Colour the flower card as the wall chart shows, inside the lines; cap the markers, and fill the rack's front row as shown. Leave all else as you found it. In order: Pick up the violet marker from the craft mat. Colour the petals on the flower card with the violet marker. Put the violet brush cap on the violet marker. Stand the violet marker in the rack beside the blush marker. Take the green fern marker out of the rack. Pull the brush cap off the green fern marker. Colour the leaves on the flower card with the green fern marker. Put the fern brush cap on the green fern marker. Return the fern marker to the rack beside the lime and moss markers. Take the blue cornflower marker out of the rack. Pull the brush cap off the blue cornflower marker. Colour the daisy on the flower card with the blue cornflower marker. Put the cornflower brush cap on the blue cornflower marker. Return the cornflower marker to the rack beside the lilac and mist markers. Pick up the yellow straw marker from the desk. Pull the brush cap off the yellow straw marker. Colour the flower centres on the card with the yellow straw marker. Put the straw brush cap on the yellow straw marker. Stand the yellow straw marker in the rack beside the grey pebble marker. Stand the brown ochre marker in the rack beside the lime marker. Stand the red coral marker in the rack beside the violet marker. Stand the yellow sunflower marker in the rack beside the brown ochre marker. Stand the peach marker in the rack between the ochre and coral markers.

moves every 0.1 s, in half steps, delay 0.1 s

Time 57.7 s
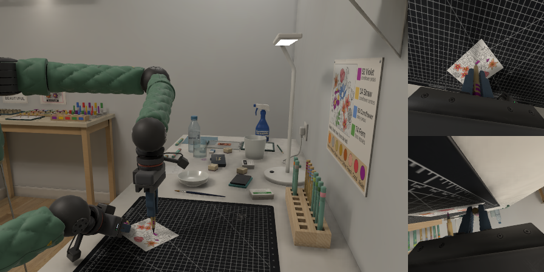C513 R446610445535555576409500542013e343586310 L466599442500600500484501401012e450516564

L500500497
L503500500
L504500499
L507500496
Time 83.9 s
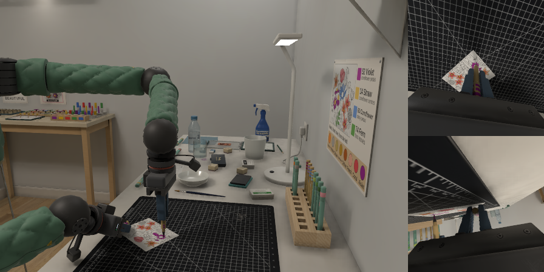C513 R446610445535555576409500542013e343586310 L473598437500600500484500401012e451516559

L477494489
L480496489
L489500495
L496502499
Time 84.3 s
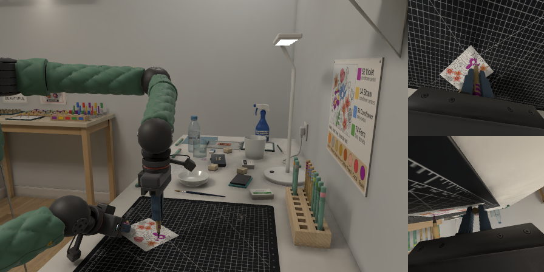C513 R446610445535555576409500542013e343586310 L470598435500600500484500401012e451516557

L497502500
L496500501
L492498503
L487498502
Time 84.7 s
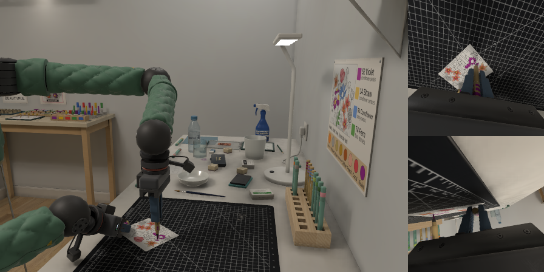C513 R446610445535555576409500542013e343586310 L469599435500600500484500401012e451516557

L489498500
L497498500
L506498503
L507498504
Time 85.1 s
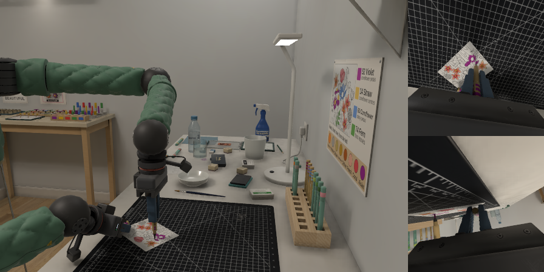C513 R446610445535555576409500542013e343586310 L468599435500600500484500401012e451516557

L506498503
L501496501
L499494501
L493494504
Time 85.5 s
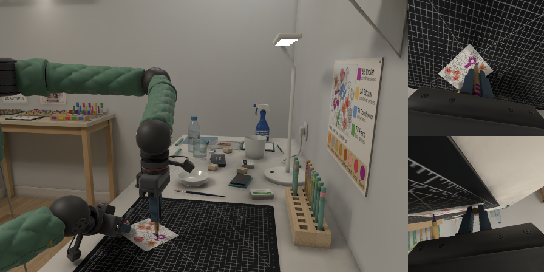C513 R446610445535555576409500542013e343586310 L469598435500600500484500401012e451517557

L489494506e501498493
L490496504
L494498503
L497502503
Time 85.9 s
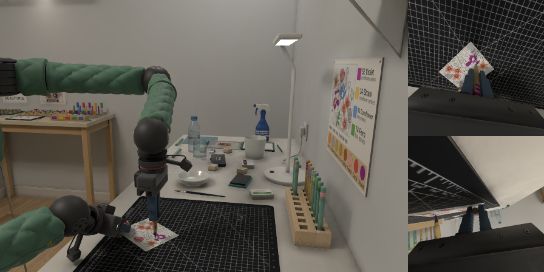C513 R446610445535555576409500542013e343586310 L468598435500600500484500401012e451515558

L497502503
L496500501
L494500503
L494500506
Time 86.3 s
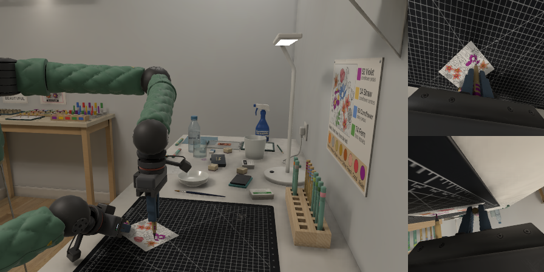C513 R446610445535555576409500542013e343586310 L467599435500600500484500401012e451516558

L494500506
hold
L496500501
L497500500
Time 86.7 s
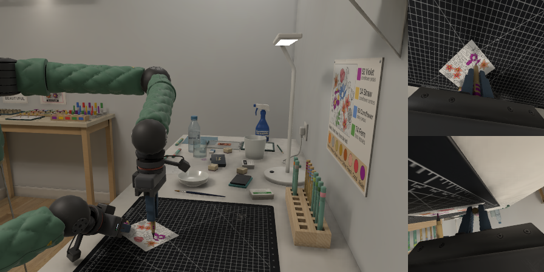C513 R446610445535555576409500542013e343586310 L466599436500600500484500401012e451516558

L500500500
L501500499
L504500499
L503496500
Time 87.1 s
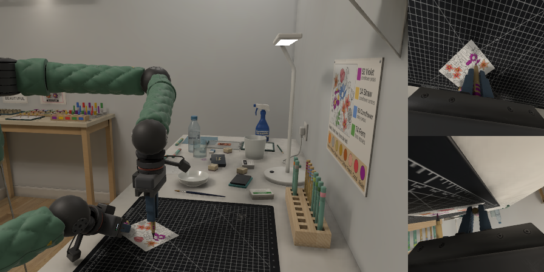C513 R446610445535555576409500542013e343586310 L467599435500600500484500401012e451516558

L499494501
L493494504
L490496507
L492500506
